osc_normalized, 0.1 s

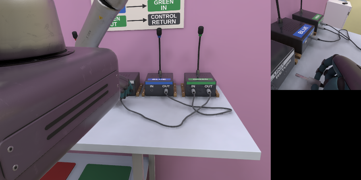R 623 95 27, 43 7 -90, 16 -99 0, 1, tips 19 34 106, 20 57 108, 6 45 63, -10 43 56, -22 41 51. Base. Camera -139 -214 328, 90 30 -32, 30 -95 -5

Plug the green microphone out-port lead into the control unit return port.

[0.002, 0.001, 0.005, 0.000, 0.000, 0.000, 1.00, -0.006, -0.007, 0.000, -0.005, 0.007, 0.001, 0.000, 0.000, 0.000, 0.000, 0.000, 0.000, 0.000, 0.000, 0.000, 0.000, 0.000, 0.000]
